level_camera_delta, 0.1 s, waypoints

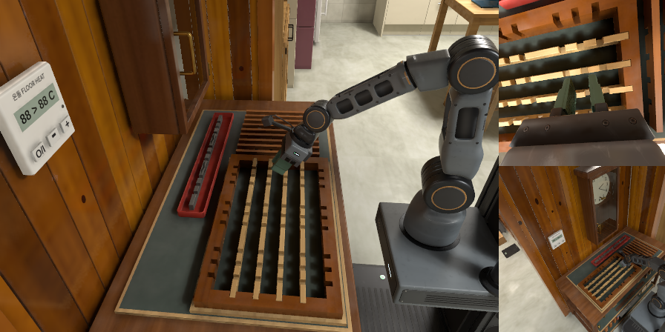R 64 623 820, -52 85 5, 11 1 99, 24. Camera 1488, -2 61 80, 100 3 0

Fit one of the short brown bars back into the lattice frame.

R502501552501500503501
